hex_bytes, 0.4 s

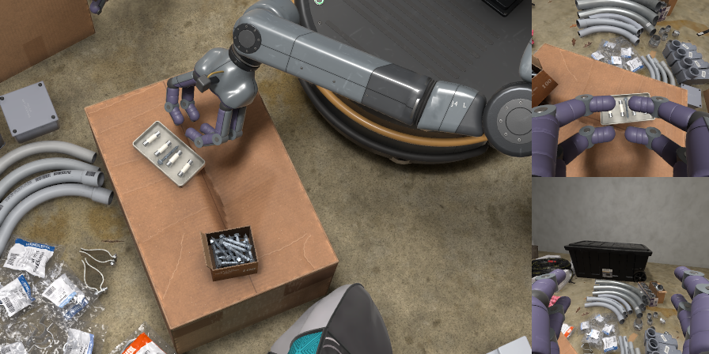R -293 1164 835, -50 7 -87, -87 -8 49, 151, tips 22 -87 176, 22 87 176, -22 87 176, -22 -87 176. L -82 1436 696, -53 76 -37, -65 -7 76, 15, tips 22 18 156, 22 -16 155, -22 -16 155, -22 16 155. Camera 1778, 4 92 39, 100 -4 0

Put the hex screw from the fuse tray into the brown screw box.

80080080080080080000080080080080080080080080080080080080071A953A3495E900788E5F800800800800800800800800800800800800
